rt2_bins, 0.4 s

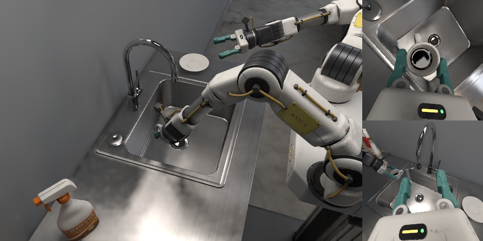R 446 -234 318, 86 44 -25, 49 -83 26, 52. L 557 30 113, 38 -47 -80, -78 -63 0, 62. Camera 309 633 903, 21 -63 -75, -95 -31 0

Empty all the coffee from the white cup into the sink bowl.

0 118 154 69 133 155 198 110 96 111 128 128 128 37 69
